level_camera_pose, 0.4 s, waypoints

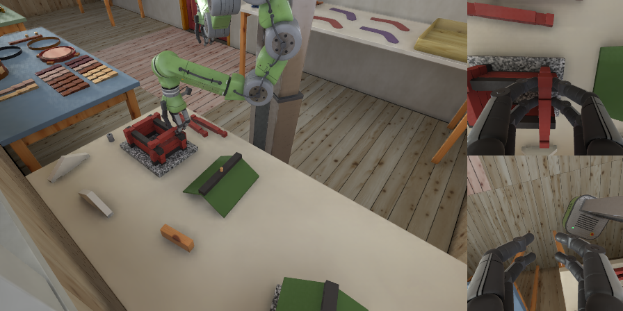R -151 540 1435, 0 100 0, 63 0 -78, 33, tips 19 -25 146, 18 24 146, -18 24 147, -18 -24 147. L -217 631 806, 0 100 0, 76 0 -65, 16, tips 19 16 146, 18 -16 146, -18 -16 146, -18 16 146. Base. Camera 756, 0 70 72, 100 0 0
R462635609500600500563500422033t500500500i500500500m500500500r500500500 L446658452500600500576500435016t500500500i500500500m500500500r500500500 B500500500

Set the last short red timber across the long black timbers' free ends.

L445659451500600500576500435001t500488495i500518492m500516493r500484493
